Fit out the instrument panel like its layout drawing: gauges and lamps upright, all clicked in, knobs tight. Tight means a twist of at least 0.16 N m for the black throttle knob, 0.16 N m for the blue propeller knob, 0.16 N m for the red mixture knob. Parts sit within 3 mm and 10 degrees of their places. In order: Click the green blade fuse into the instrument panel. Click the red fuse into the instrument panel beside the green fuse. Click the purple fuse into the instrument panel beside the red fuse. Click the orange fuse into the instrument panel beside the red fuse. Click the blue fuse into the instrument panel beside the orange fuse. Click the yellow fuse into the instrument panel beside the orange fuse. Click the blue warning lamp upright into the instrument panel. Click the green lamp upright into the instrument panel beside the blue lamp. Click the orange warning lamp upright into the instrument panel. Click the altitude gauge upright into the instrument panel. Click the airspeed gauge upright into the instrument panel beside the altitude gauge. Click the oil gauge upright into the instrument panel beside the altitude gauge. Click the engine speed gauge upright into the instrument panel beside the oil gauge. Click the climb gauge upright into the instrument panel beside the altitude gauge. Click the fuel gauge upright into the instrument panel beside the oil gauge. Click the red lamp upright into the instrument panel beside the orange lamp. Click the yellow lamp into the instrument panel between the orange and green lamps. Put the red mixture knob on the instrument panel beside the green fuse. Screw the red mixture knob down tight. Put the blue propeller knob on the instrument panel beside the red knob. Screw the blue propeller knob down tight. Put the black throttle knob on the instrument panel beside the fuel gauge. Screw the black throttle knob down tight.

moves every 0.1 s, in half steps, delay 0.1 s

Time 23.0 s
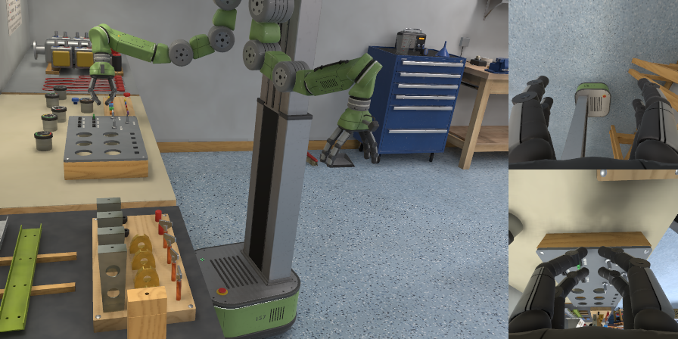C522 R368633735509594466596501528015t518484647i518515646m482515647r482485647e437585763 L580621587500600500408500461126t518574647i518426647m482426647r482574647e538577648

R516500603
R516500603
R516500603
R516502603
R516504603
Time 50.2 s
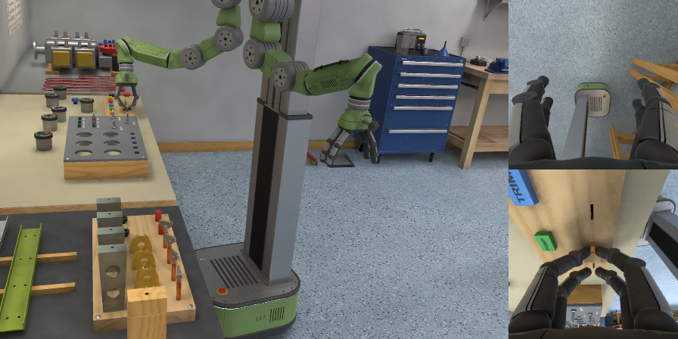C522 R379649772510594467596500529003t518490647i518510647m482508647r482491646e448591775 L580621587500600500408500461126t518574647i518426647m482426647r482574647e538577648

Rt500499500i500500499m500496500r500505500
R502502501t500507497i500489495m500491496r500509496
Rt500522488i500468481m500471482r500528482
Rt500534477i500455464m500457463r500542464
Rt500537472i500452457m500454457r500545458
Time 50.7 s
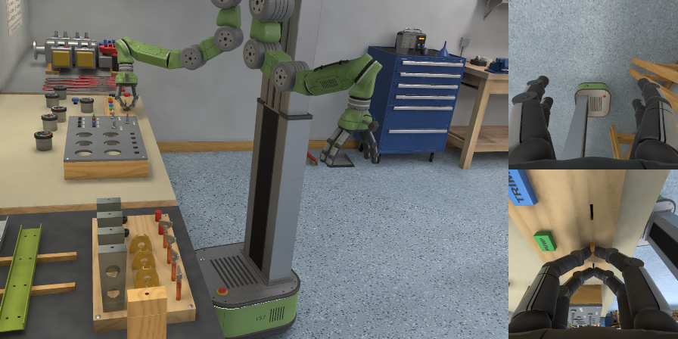C522 R379650772510594467596500529000t518492646i518507646m482504645r482495645e448591775 L580621587500600500408500461126t518574647i518426647m482426647r482574647e538577648

Ri500452457
Rt500535473r500544460
Rt500535474
hold
R499496502
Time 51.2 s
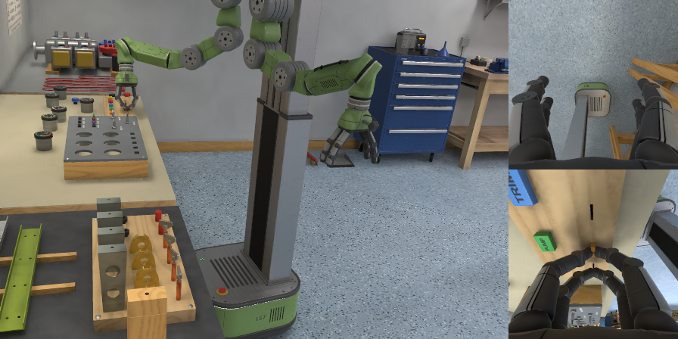C522 R379650772510594467596500529000t518493645i518508646m482504645r482495644e448591775 L580621587500600500408500461126t518574647i518426647m482426647r482574647e538577648

R499490502
R502484501
R502478501
R498466496
R495450484
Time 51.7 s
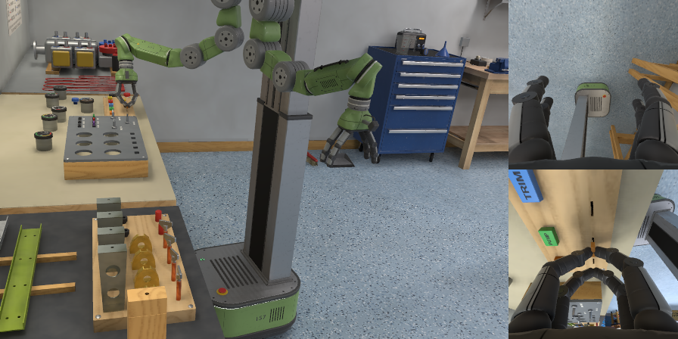C522 R379644772510594467596500528000t518493645i518508646m482504645r482495644e448589775 L580621587500600500408500461126t518574647i518426647m482426647r482574647e538577648

R490444463
R481450437
R475462415
R470474404
R470486399
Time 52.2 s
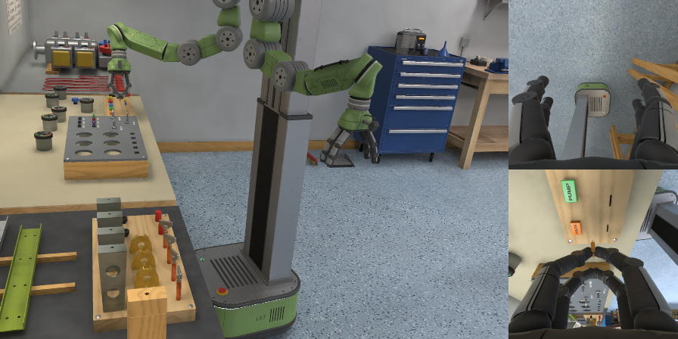C522 R373633753510594468596500529000t518493645i518508646m482504645r482495644e443586770 L580621587500600500408500461126t518574647i518426647m482426647r482574647e538577648

R469494396
R469496396
R469498396
R469498396
R469498396
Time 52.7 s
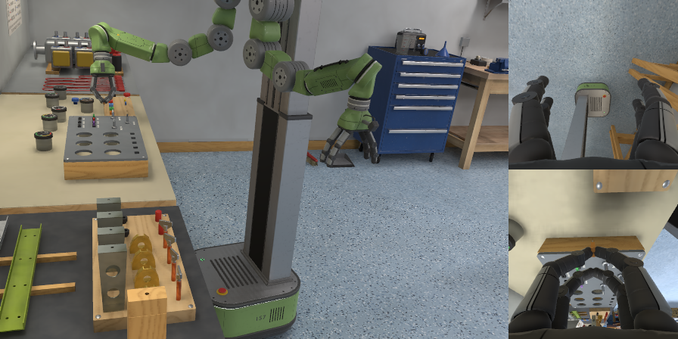C522 R364632721511594468596499529000t518493645i518508646m482504645r482495644e433585759 L580621586500600500408500461126t518574647i518426647m482426647r482574647e538577648

R468500398
R468500398
R472500406
R476502421
R482506443
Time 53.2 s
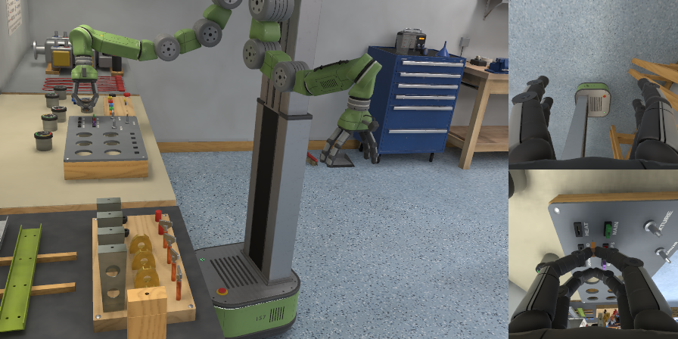C522 R357633697511594468596499529000t518493645i518508646m482504645r482495644e421578746 L580621586500600500408500461126t518574647i518426647m482426647r482574647e538577648

R487510463
R493510483
R498508496
R500508503
hold
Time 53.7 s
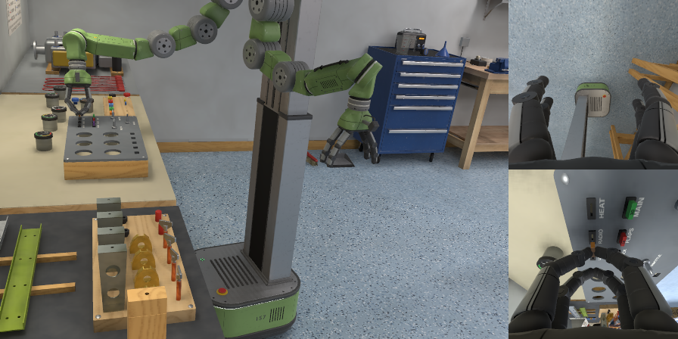C522 R355635692510594467596500529000t518493645i518508646m482504645r482495644e419576743 L580621587500600500408500461126t518574647i518426647m482426647r482574647e538577648

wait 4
R502498504
hold
hold
R499506504
R499512504
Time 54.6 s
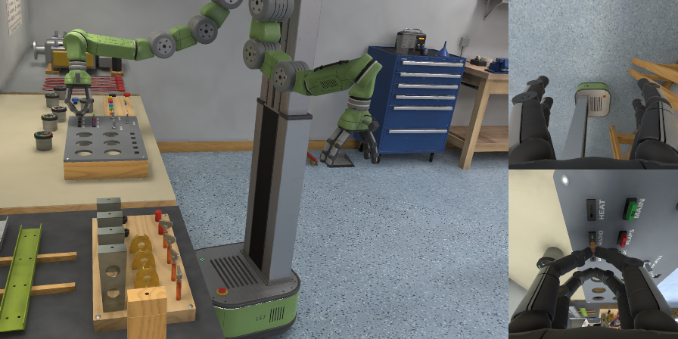C522 R354636692510594467596500529000t518493645i518508646m482504645r482495644e419576743 L580621586500600500408500461126t518574647i518426647m482426647r482574647e538577648

R502512504
R502510504
R500510503
R500510503
R503512502
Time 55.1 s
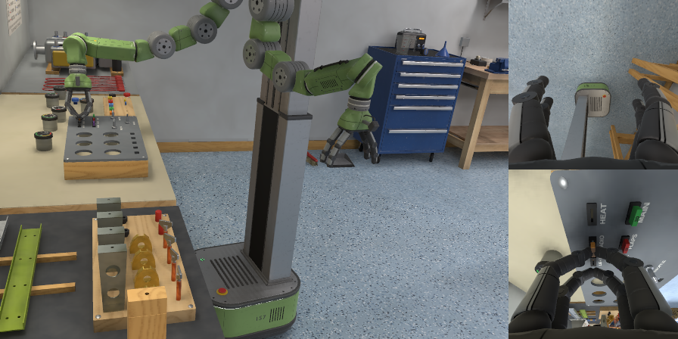C522 R354639692510594467596500529000t518493645i518508646m482504645r482495644e419576743 L580621586500600500408500461126t518574647i518426647m482426647r482574647e538577648

R502518504
R502522504e502514501
R502524504e502520501
Re502516501 Le501502498
R502516504t501534475i499451457
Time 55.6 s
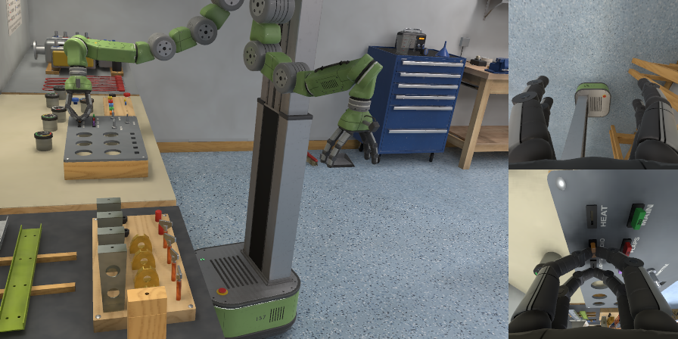C522 R354640692509594467596500528000t518494645i518508646m482504645r482495644e419579743 L580621586500600500408500461126t518574647i518426647m482426647r482574647e538578648

hold
hold
R502508504t501519490i499470483m500473483r500526484
R502500504t499500500i500499500m500499500r500501500
R500500503t500499500i500501500m500501500r500499500
Ri500501500m500501500
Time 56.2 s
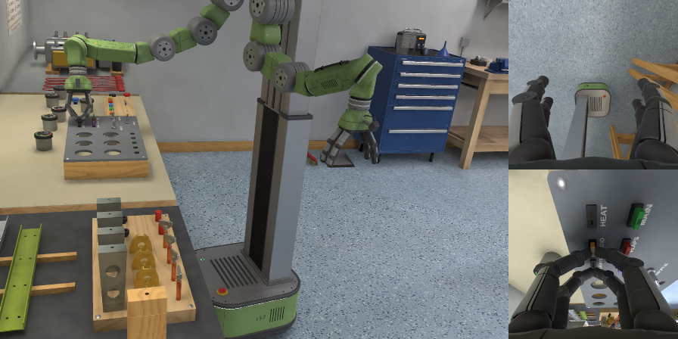C522 R354640692510594468596500529002t518492646i518509647m482506646r482494646e419579743 L580621586500600500408500461126t518574647i518426647m482426647r482574647e538578648

R503500502t500499499i500501499m500501499r500499499
Rt500498499i500501499m500501499r500499499
hold
Rt500499500i500501500m500501500r500499500
R500498503
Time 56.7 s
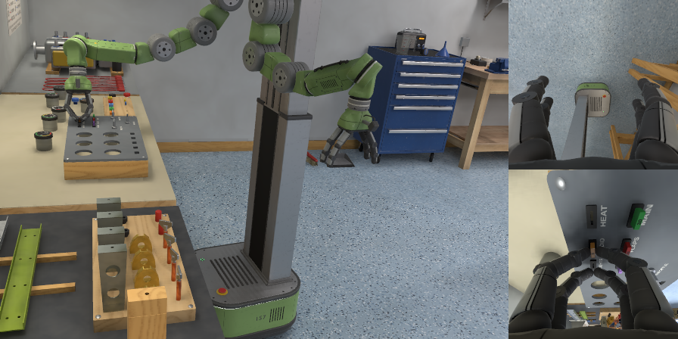C522 R355640692510594467596500529007t518489645i518512646m482508645r482492645e419579743 L580621586500600500408500461126t518574647i518426647m482426647r482574647e538578648

R500494503
R500490503i500501500m500503500r500498500
R502480504t500499501m500504501r500496501
R503474507t501496501i500504501m500507501r500494502
R506474529r500494502
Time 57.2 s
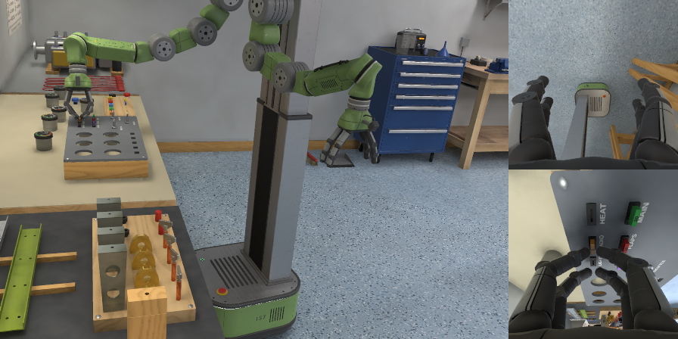C522 R355636692510594467596500528010t518487646i518513646m482512646r482488646e420578743 L580621586500600500408500461126t518574647i518426647m482426647r482574647e538578648

R509478556r500496501
R514484577t500498500
R516492593
R518496602
R518498605
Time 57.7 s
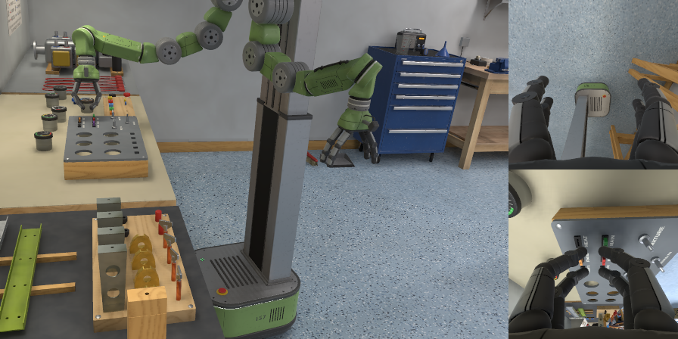C522 R358633713509594467596501528016t518484646i518516647m482516646r482484647e426584754 L580621587500600500408500461126t518574647i518426647m482426647r482574647e538578648

R518500607
R518500607
R518500607
R517500606
R518502607
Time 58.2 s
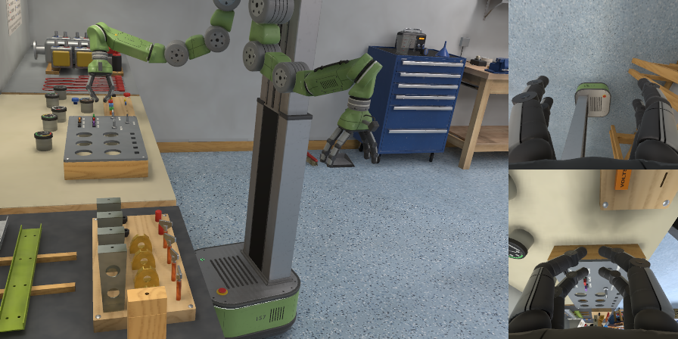C522 R363633742509594467596501528016t518484646i518516647m482516646r482484647e433587766 L580621586500600500408500461126t518574647i518426647m482426647r482574647e538578648

R518502607
R518500607
R518500607
R518502607
R517504606
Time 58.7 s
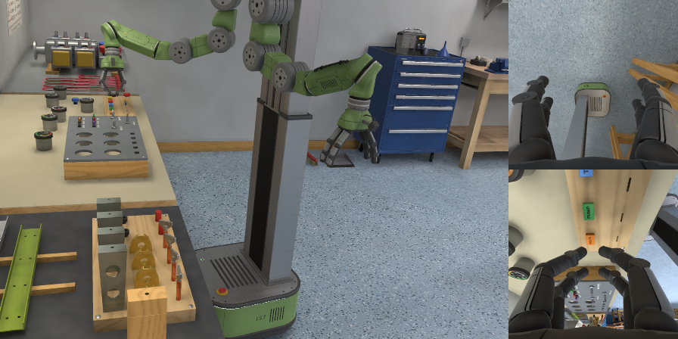C522 R368633770509594467596500528016t518484646i518516647m482516646r482484647e436585776 L580621587500600500408500461126t518574647i518426647m482426647r482574647e538578648

R518508605
R518512602
R515520588
R513528564
R507530537
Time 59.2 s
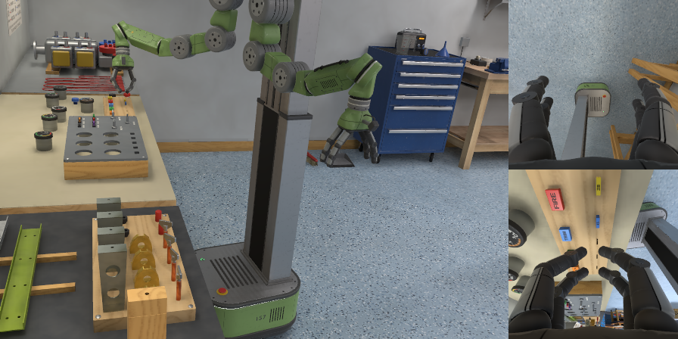C522 R372638795510594467596500529016t518484646i518516647m482516646r482484647e436583785 L580620587500600500408500461126t518574647i518426647m482426647r482574647e538578648

R503528517
R501518506
R502510501
R503506500
hold
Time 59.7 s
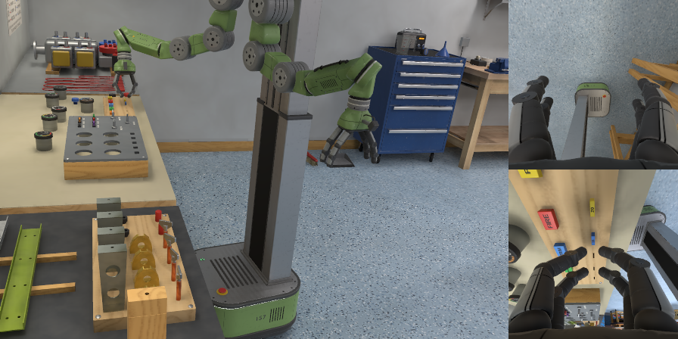C522 R372643797510594467596500529016t518484646i518516647m482516646r482484647e436585786 L580620587500600500408500461126t518574647i518426647m482426647r482574647e538578648

R502500501
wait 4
R501500498
hold
hold
hold
R502512501
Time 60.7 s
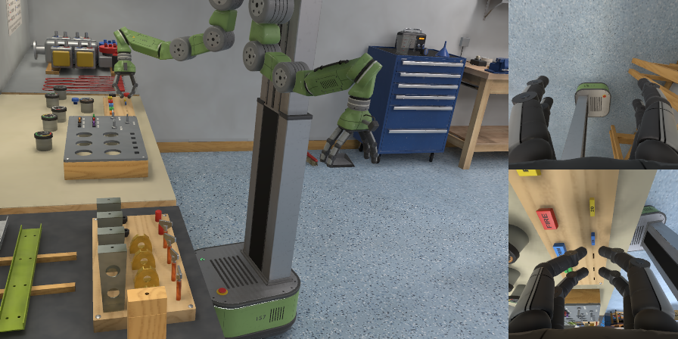C522 R372643796510594467596500529016t518484646i518516647m482516646r482484647e436585786 L580620587500600500408500461126t518574647i518426647m482426647r482574647e538578648

R502524501
R502526501
R500522503
R502516501
R502510501
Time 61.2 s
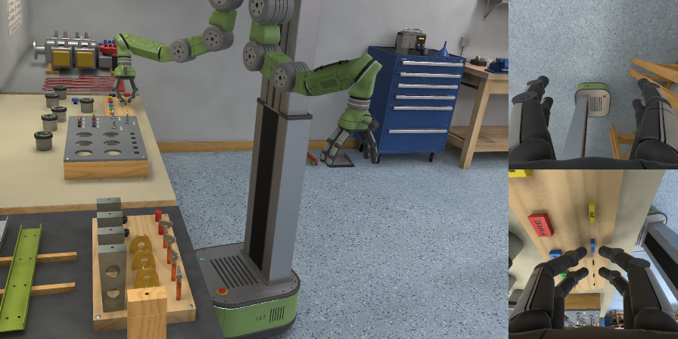C522 R372649797510594467596500529016t518484646i518516647m482516646r482484647e436587786 L580620587500600500408500461126t518574647i518426647m482426647r482574647e538578648

hold
hold
Rt500502500i500497500m500498500r500503500
Rt500504500i500494500m500495500r500505500
Rr500505500
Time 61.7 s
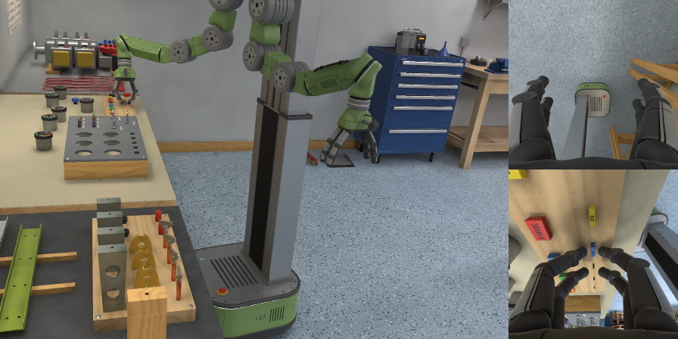C522 R372650797510594467596500529012t518486646i518513647m482514646r482486647e436587786 L580620587500600500408500461126t518574647i518426647m482426647r482574647e538578648

Rt500504501i500494500m500495500r500505500
Rt500504501i500494500m500495500r500505500
R502500501t500505500i500494500m500495500r500505500
Rt500501499i500499499m500495500r500505500
Rt500509496i500487494m500490495r500511495
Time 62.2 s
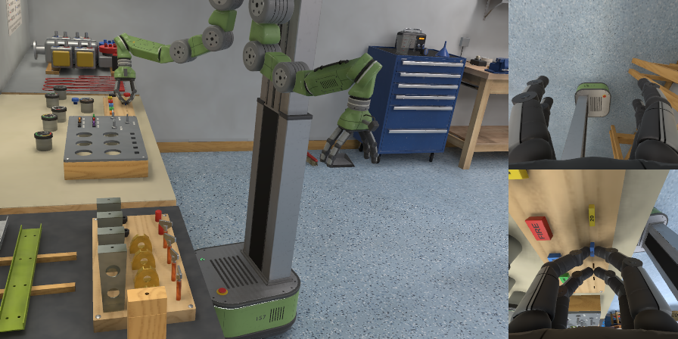C522 R372649797510594467596500529003t518489647i518508648m482507647r482493647e436587786 L580621587500600500408500461126t518574647i518426647m482426647r482574647e538578648

R500502500t500524487i500467479m500471481r500530480
Rt500535476i500453461m500457463r500543462
Rt500537473i500451454m500455458r500545457
Rt500534476i500452458m500457463r500543462
Rt500528482i500457467m500463472r500537471
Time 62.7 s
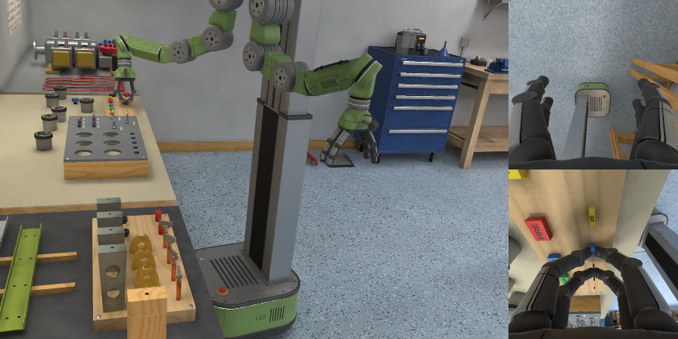C522 R372650797510594467596500529000t518492646i518507647m482505645r482496645e436588786 L580620587500600500408500461126t518574647i518426647m482426647r482574647e538578648

Rt500523487i500464476m500470480r500531479
Rt500517492i500472484m500477487r500523487
R502498501t500517491r500523486
R502494501t500518491
R500488500
R500480500
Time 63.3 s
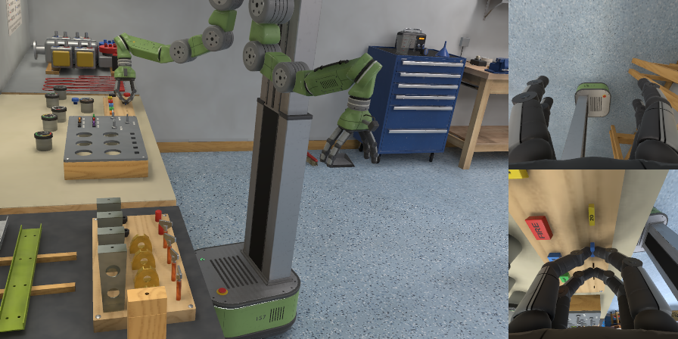C522 R372648797510594467596500529000t518492646i518507647m482505645r482495646e436587786 L580620587500600500408500461126t518574647i518426647m482426647r482574647e538578648

R501474498
R500458490
R499446477
R496446450t500520489i500469481m500474484r500526483
R492454425t500524486i500464476m500469480r500531479
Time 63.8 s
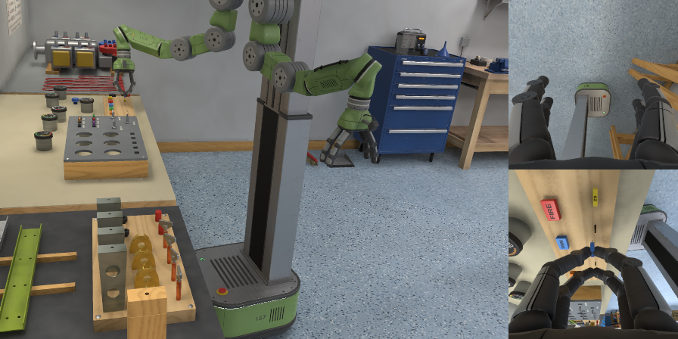C522 R371636788509594468596500528000t518492646i518507647m482505645r482495645e437584783 L580620587500600500408500461126t518574647i518426647m482426647r482574647e538578648

R490468409t500527483i500460471m500465475r500535474
R488480400t500531480i500457466m500461470r500539469
R489490396t500533476i500453460m500458464r500542463
R488494395t500533477i500454461m500459465r500542464
R486496396t500527483i500459470m500465474r500536473
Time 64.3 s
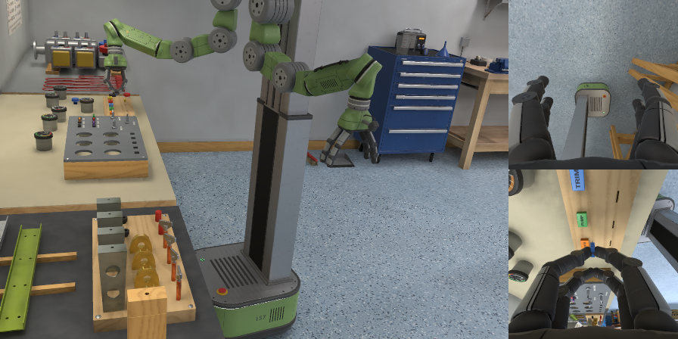C522 R368632763510594468596500529000t518493646i518507647m482505645r482496645e437585773 L580621587500600500408500461126t518574647i518426647m482426647r482574647e538578648

R488498397t500529481i500456465m500462470r500539469
R489500396t500532478i500453460m500458465r500542464
R488498397t500535474i500450454m500455459r500545458
R488498397
R488498397
